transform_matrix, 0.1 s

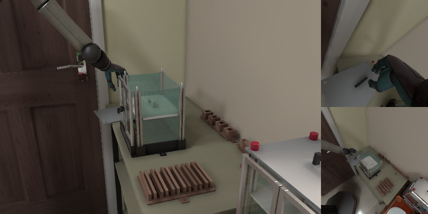R 614 295 140, 17 9 -98, 74 65 19, 26, tips 15 26 124, 21 67 126, 4 67 125, -13 68 122, -28 70 109. Base. Camera 443 -963 506, 27 90 -35, 96 -30 -1
matrix: -0.651 0.740 0.168 0.614 0.758 0.646 0.094 0.295 -0.039 0.189 -0.981 0.140; gripper: 0.026; thumb: 0.015 0.026 0.124; index: 0.021 0.067 0.126; middle: 0.004 0.067 0.125; ring: -0.013 0.068 0.122; little: -0.028 0.070 0.109
base: 0.000 0.000 0.000

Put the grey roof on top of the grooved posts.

matrix: -0.779 0.622 0.076 0.631 0.626 0.778 0.051 0.297 -0.028 0.087 -0.996 0.138
